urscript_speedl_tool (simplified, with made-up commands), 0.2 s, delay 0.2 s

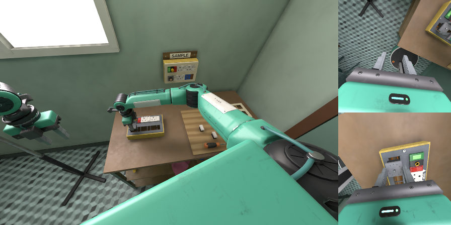R -237 608 419, 0 100 0, -12 0 99, 43. L -433 397 211, 0 100 -1, 92 1 40, 48. Base. Head -24 49. Camera 714, 0 75 66, 100 0 0

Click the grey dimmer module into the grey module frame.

right: speedl(in_tool([0.003, 0.004, 0.048, 0.00, 0.00, 0.00]), a=5)
right: rq_move(178)
left: speedl(in_tool([0.000, 0.000, 0.000, 0.00, 0.00, 0.00]), a=5)
left: rq_move(143)
set_base([0.000, 0.000, 0.00])
set_head([0.00, 0.00])
